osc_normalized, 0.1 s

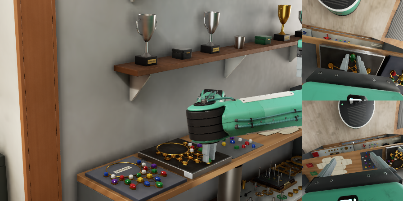R 402 -135 313, 0 0 -100, 0 100 0, 110. L 533 261 40, 1 0 -100, -1 100 0, 23. Camera -387 1483 671, 68 -68 -27, -71 -71 2

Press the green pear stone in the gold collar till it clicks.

[0.000, 0.000, 0.000, 0.000, 0.000, 0.000, -1.00, -0.001, 0.001, 0.023, 0.000, 0.000, 0.000, 0.58]
